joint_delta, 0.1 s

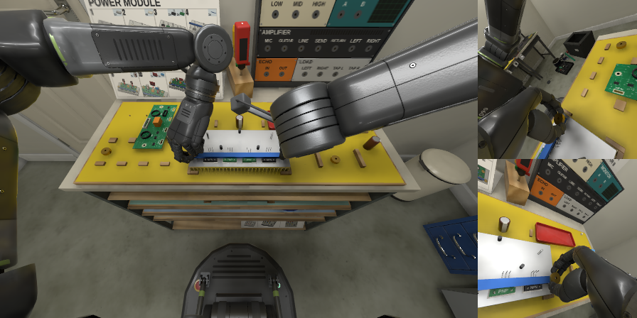R joints 146 25 -119 133 85 -83 133, 416 -120 77, 1 0 -100, 85 -52 0, 16, tips 15 31 124, 24 61 126, 6 64 126, -10 43 56, -22 42 51. L joints 122 21 -106 93 131 -110 -141, 419 120 76, 0 0 -100, 86 -51 0, 17, tips 15 -31 124, 24 -62 125, 6 -64 125, -10 -43 56, -22 -42 51. Torso joints 149. Base. Head 0 45. Camera 182 1 410, 54 0 -84, 0 -100 0

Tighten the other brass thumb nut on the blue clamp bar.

R500506498504493505488501t500499500i501500500m500501499r500500500l500500500 L499501500499504503508501t500501500i500499500m499499500r500501500l501500500 B500500500
